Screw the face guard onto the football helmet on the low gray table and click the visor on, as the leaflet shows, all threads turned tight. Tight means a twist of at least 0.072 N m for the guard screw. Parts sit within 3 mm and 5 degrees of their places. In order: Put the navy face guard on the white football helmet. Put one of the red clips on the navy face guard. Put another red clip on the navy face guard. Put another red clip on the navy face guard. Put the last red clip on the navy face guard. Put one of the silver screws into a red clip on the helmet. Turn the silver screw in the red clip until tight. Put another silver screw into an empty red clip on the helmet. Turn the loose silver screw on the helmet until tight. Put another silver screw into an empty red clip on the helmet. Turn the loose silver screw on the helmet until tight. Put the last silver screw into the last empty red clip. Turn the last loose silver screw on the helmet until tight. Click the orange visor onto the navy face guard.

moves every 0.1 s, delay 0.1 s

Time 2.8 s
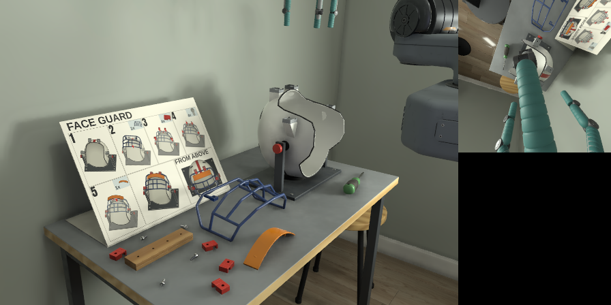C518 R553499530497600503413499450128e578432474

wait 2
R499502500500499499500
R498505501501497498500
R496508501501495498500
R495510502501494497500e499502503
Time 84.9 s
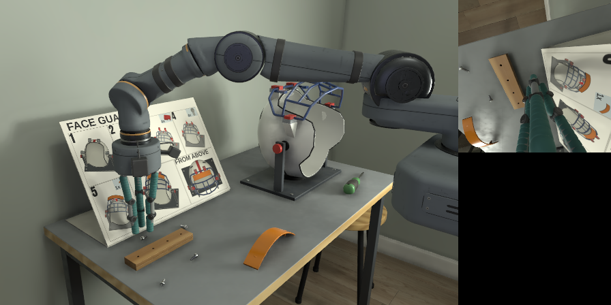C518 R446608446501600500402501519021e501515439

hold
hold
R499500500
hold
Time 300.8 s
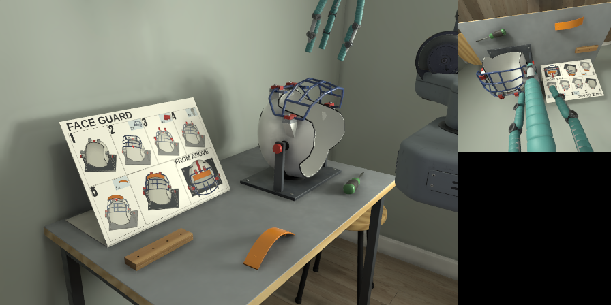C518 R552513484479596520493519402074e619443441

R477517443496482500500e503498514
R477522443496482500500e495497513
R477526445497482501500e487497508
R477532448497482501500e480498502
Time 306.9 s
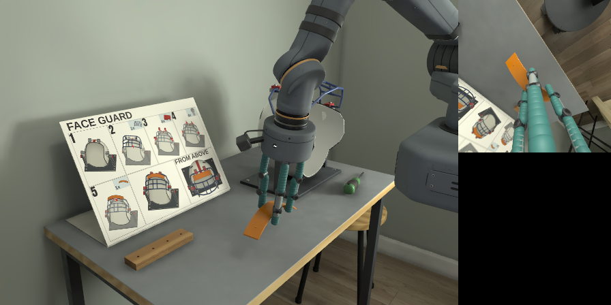C518 R522582439491598516580517442052e560465435

R504440518501501499500
R505441524
R507444529500501499500
R508447535
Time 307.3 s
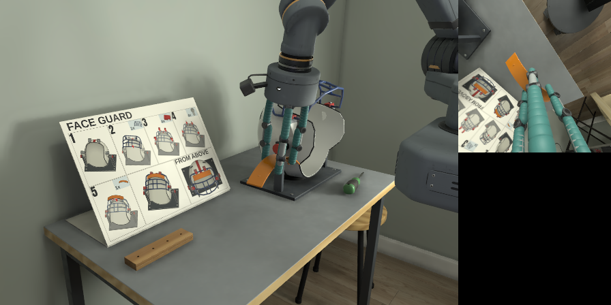C518 R524560448492598516580516442052e575451443

R510449540501501500500
R511453545501502500500
R511456547
R511459551501501499500
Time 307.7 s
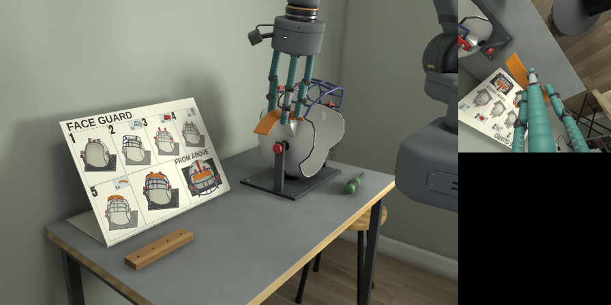C518 R529540467492598516578516440052e589445449

R512462553501501499500
R513465555
R513467557501501500500
R514470558
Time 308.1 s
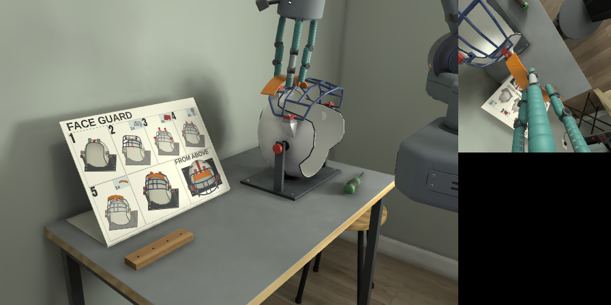C518 R534524490492598516578516439052e593445455

R514473559502501499500
R515476561502502499500
R515480562
R515488563
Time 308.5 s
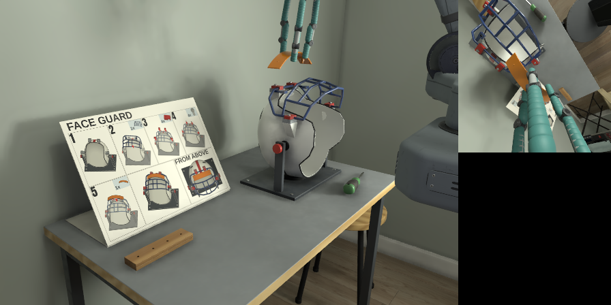C518 R541513515493598516577516438052e590447465

R515498562
R514514557502501500500
R512528547e500519530
R509536533
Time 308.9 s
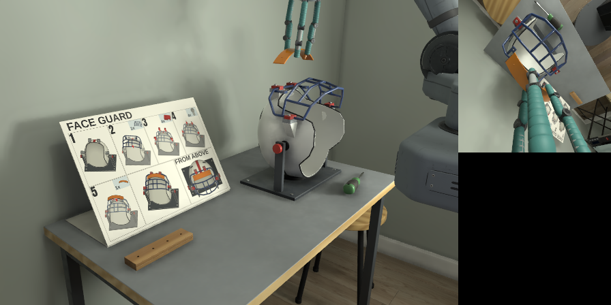C518 R546518538494598517576515437052e586455480

R506537520501501501500
R502526509
R499512502
R500503500
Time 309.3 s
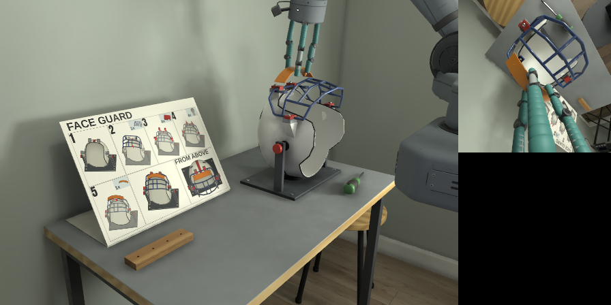C518 R548529543493598517576516437052e588458483

R500501500
hold
hold
hold
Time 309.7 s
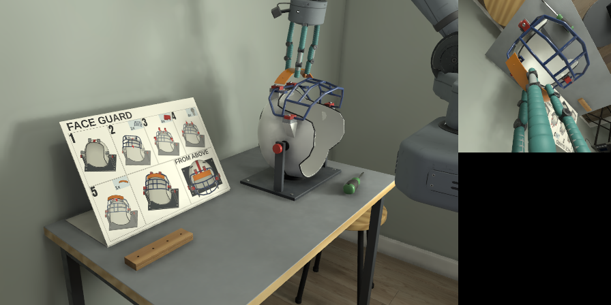C518 R548530543493598517576516437052e588458483

R500501500500500500490
R501503500
R501508500500501500500
R502511499
R502510500
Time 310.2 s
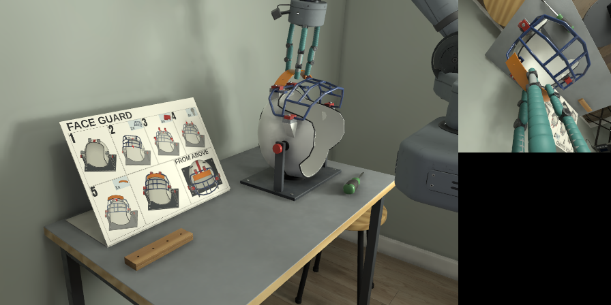C518 R548532543493598517575516436051e588458483

R501508500
R500505499
R500502500
R500501500
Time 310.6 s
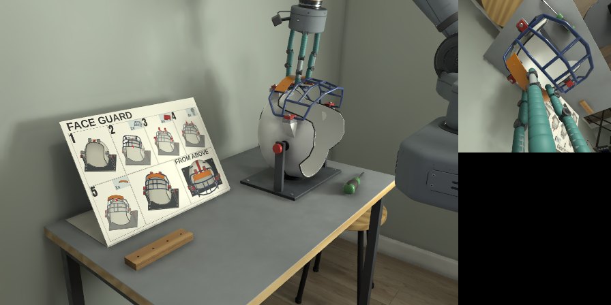C518 R548535543493598518575517436051e588459483

hold
R500500500
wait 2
R500501500
R500503500
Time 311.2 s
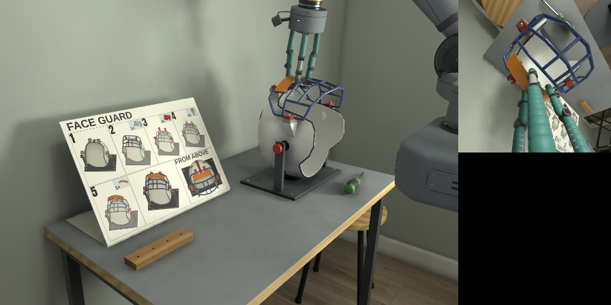C518 R548535543493598518575517436051e588459484

R500504500
R500504500
R500504500
hold
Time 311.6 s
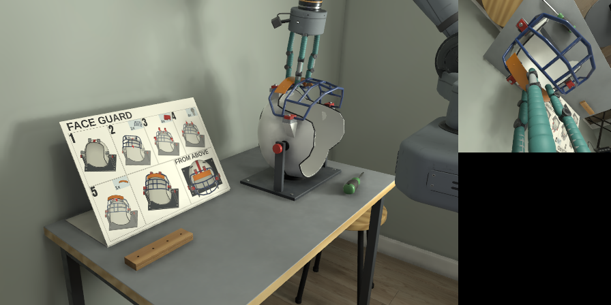C518 R548536543494598519575517436051e588459483

R500504500
hold
R501504501
R500504500
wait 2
R499505501
